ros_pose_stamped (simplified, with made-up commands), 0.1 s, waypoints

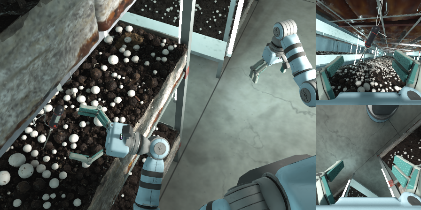R 553 -212 1126, 0 0 -100, 0 100 0, 120. L 370 546 1368, 32 88 34, 91 -39 17, 120. Camera -166 501 2116, 58 -20 -79, -33 -94 0
right_pose: {position: {x: 0.5527, y: -0.2118, z: 1.1261}, orientation: {x: 0.000, y: -1.000, z: 0.000, w: 0.001}}
right_gripper: {position: 0.1199}
left_pose: {position: {x: 0.3701, y: 0.5462, z: 1.3685}, orientation: {x: -0.438, y: -0.370, z: -0.710, w: 0.409}}
left_gripper: {position: 0.1200}

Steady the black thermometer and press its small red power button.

right_pose: {position: {x: 0.5527, y: -0.2119, z: 1.1263}, orientation: {x: 0.000, y: -1.000, z: 0.000, w: 0.001}}
left_pose: {position: {x: 0.3662, y: 0.5449, z: 1.3770}, orientation: {x: -0.443, y: -0.313, z: -0.701, w: 0.464}}
